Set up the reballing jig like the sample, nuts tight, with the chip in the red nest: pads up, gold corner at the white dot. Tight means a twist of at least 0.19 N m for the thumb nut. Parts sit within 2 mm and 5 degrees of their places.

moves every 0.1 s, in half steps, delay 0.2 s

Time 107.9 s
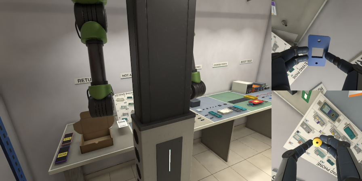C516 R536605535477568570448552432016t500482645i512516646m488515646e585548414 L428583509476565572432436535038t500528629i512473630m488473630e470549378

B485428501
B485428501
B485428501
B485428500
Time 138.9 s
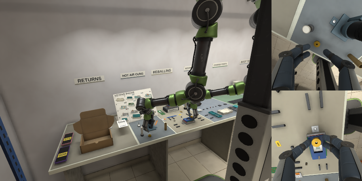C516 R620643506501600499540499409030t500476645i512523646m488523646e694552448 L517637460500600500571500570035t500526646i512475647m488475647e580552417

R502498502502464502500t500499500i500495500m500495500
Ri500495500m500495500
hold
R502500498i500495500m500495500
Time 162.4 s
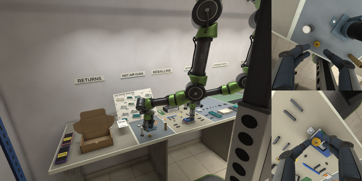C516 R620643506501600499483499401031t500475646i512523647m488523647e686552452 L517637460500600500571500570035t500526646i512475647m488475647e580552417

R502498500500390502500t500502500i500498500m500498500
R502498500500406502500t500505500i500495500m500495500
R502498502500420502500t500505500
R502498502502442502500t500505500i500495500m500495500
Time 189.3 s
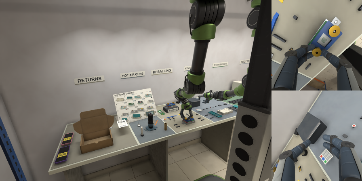C516 R671628564487565575581550470032t500475645i512524646m488524646e689552445 L604643501500600501563501423016t500519645i512486646m488486646e587549438

L500498498498628500500
L500498498500628500500
L500496498500628500500
L500496498500628500500
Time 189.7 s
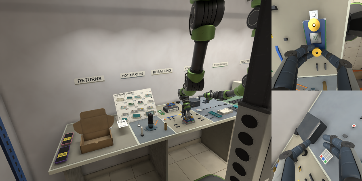C516 R671628564487565575581550470032t500475645i512524646m488524646e689552445 L604643501500600500495500400016t500519645i512487646m488486646e591548443

L500498500500630502500
L500498500500630502500
L500498500500630502500
L500496500500628502500
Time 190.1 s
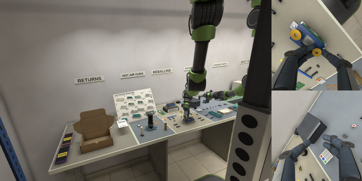C516 R671628564487565575581550470032t500475645i512524646m488524646e689552445 L604643501500600500424500436016t500519645i512486646m488486646e593549439

L500498498500628500500
L500498498500628500500
L500498498500630500500
L500498498500630502500
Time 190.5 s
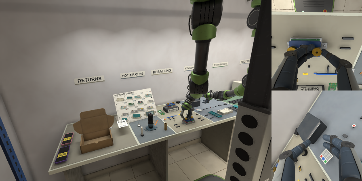C516 R671628564487565575581550470032t500475645i512524646m488524646e689552445 L604643501500600500400500494016t500519645i512486646m488486646e591551429

L500498498502628502500t500492497i500506498m500506498
L500496498502624500500
L500496498502614500500
L500498500502604500500
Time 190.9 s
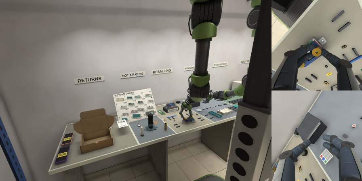C516 R671628564487565575581550470032t500475645i512524646m488524646e689552445 L604643501500600499422500562016t500519645i512486646m488486646e585552417

L500498498502592500500
L500498498502578500500t500494498i500505498m500504498
L500496500502552500500t500498500i500502500m500502500
L500496500502528500500t500501500i500499500m500499500
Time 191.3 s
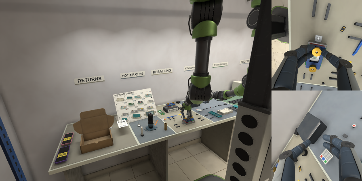C516 R671628564487565575581550470032t500475645i512524646m488524646e689552445 L604643501500600499469500595016t500519645i512486646m488486646e583552410

Lt500502500i500498500m500498500
Lt500504500i500497500m500497500
Lt500504500i500497500m500496500
Lt500502500
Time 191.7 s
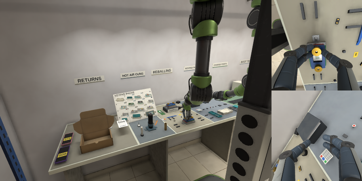C516 R671628564487565575581550470032t500475645i512524646m488524646e689552445 L604643502500600500486500599020t500520645i512483647m488484646e583552409

hold
Li500496499m500497500
Lt500501500m500497500
L500500496500496500500m500497500
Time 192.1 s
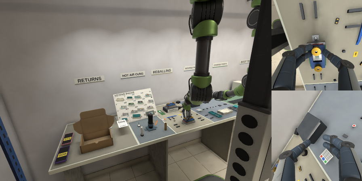C516 R671628564487565575581550470032t500475645i512524646m488524646e689552445 L604643502500600500486500599026t500523645i512481647m488480646e583552409

L500500498500472500500i500498500
L500500498500442500500
L500500498500412500500
L500498500500392500500
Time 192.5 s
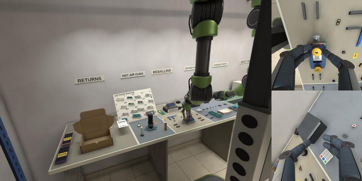C516 R671628564487565575581550470032t500475645i512524646m488524646e689552445 L604643501500600500468500595030t500524645i512477646m488477646e583552410

L500498500500376502500
L500498502502366502500
L500498500502362502500
L500498500500360502500
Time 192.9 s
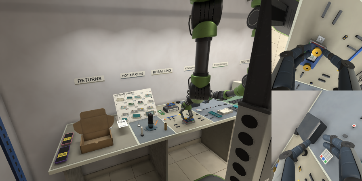C516 R671628564487565575581550470032t500475645i512524646m488524646e689552445 L604643501500600500421501561030t500524645i512477646m488477646e586552419

L500496498500360500500
L500496498498358500500
L500498498498358500500
L500498498498358500500
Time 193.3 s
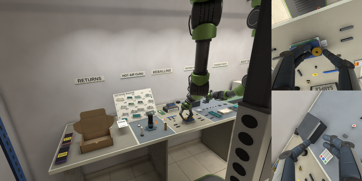C516 R671628564487565575581550470032t500475645i512524646m488524646e689552445 L604643502500600501401501486030t500524645i512477646m488477646e591551431

L500498498498360500500
L500498498500360500500
L498498498500360500500
L498498496498360500500
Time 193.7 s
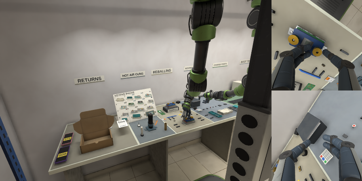C516 R671628564487565575581550470032t500475645i512524646m488524646e689552445 L604643502500600501442501419030t500524645i512477646m488477646e592548441

L498498498498360500500
L498498498500360500500
L498498498500360500500
L500498498500360500500
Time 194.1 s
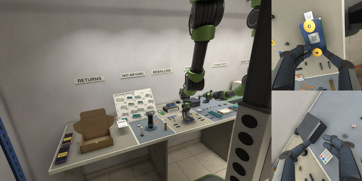C516 R671628564487565575581550470032t500475645i512524646m488524646e689552445 L604643502499600500517501401030t500524645i512477646m488477646e589548443

L500500496500360498500
L500500496500358498500
L500498496502358498500
L500498496502358500500
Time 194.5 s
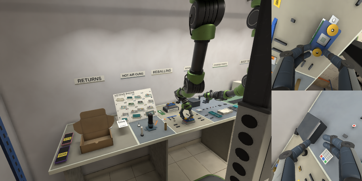C516 R671628564487565575581550470032t500475645i512524646m488524646e689552445 L604643502499600500583501444030t500524645i512477646m488477646e586550434

L500498496502360500500
L500498496502362500500
L500498496502366500500
L502498498502374500500
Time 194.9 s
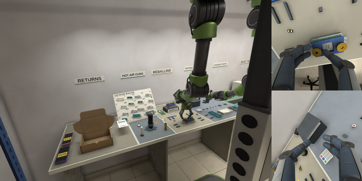C516 R671628564487565575581550470032t500475645i512524646m488524646e689552445 L604643502499600499598501520030t500524645i512477646m488477646e585552419

L502500498502388500500
L502500498502402500500t500497500i500503500m500504500
L500500498504416500500i500504500
L502498500504428500500t500496500m500504500
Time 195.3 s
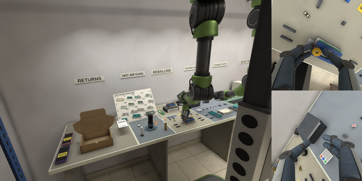C516 R671628564487565575581550470032t500475645i512524646m488524646e689552445 L604643501499600499564501577029t500524645i512478646m488477646e584552410

L502498500504452500500t500496500i500504500m500505500
L502498500502474500500i500504500
Lt500496500i500504500m500504500
Lt500501500i500504500m500505500
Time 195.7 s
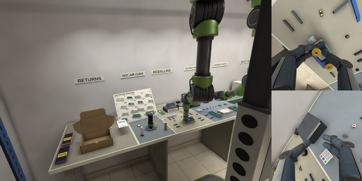C516 R671628564487565575581550470032t500475645i512524646m488524646e689552445 L604643502500600500537500593020t500519645i512482646m488483646e583552407

Li500504500m500499500
Lt500498499i500501499m500502499
Lt500492498i500503499m500504498
L500500498500502500500i500504498m500506498
L502498498500518500500i500505498
L500498496500534500500i500506498m500506498
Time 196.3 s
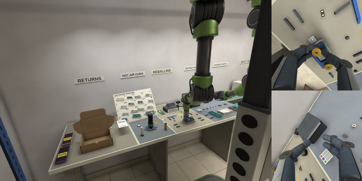C516 R671628564487565575581550470032t500475645i512524646m488524646e689552445 L604643502500600500536500593017t500518645i512484646m488484646e583552407

L500498496500552500500
L500500498500562500500
L500498498500572500500t500492497
L500498498500580500500t500491497m500506498
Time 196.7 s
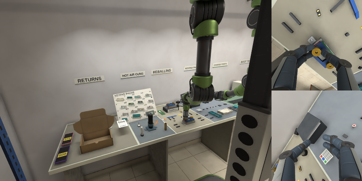C516 R671628564487565575581550470032t500475645i512524646m488524646e689552445 L604643501499600500553500585016t500518645i512485646m488485646e584552409

L500498498500594498500i500506498
L500498498500606498500t500490497
L500498498500616498500t500490496i500507498m500506498
L500498498500624500500
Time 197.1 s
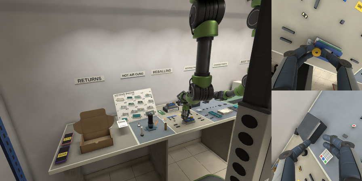C516 R671628564487565575581550470032t500475645i512524646m488524646e689552445 L604643501499600500586501552016t500518645i512485646m488485646e585552414

L500498498498628500500
L500498498498628500500
L498498498498628500500
L498498498498628500500
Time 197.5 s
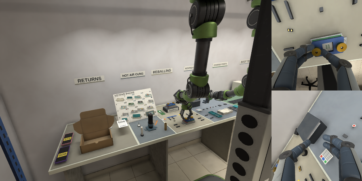C516 R671628564487565575581550470032t500475645i512524646m488524646e689552445 L604643501499600501599501485016t500518645i512485646m488485646e585551426

L498498500498630500500
L498498500498630500500
L498498500498630500500
L498498500498628500500
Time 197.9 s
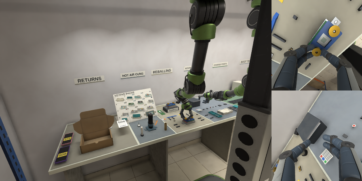C516 R671628564487565575581550470032t500475645i512524646m488524646e689552445 L604643501500600501564501423016t500518645i512486646m488485646e587549438

L498498500498628502500
L500498500500630502500
L500498500500630502500
L500498500500630500500
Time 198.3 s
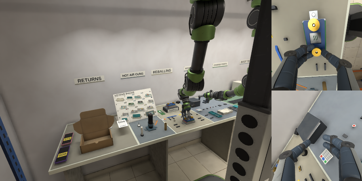C516 R671628564487565575581550470032t500475645i512524646m488524646e689552445 L604643501500600500496500400016t500518645i512486646m488485646e590548443

L500498500500630500500
L500498500500630502500
L500498500500630502500
L500498500500630502500
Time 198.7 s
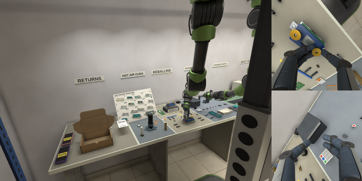C516 R671628564487565575581550470032t500475645i512524646m488524646e689552445 L604643501501600500430500429016t500518645i512486646m488485646e593549439

L500498500500628500500t500491497i500506498m500505498
L500498500500628500500t500492498i500505498
L500498500502628500500t500493498i500504498m500504499
L500498500502630500500
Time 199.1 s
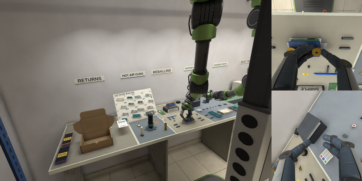C516 R671628564487565575581550470032t500475645i512524646m488524646e689552445 L604643501500600499400500494016t500518645i512485646m488485646e591551429

L500498498502628500500
L500498498502624500500i500505498
L500498498502614500500
L502498498502604500500
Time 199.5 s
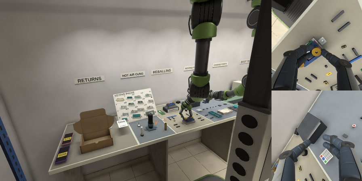C516 R671628564487565575581550470032t500475645i512524646m488524646e689552445 L604643501500600499422501562017t500518645i512485646m488485646e585552417

L502498498502592500500
L502498498502578500500t500495498i500504499m500503499
L500498498502554500500t500498500i500501500m500501500
Lt500501500i500499500m500499500
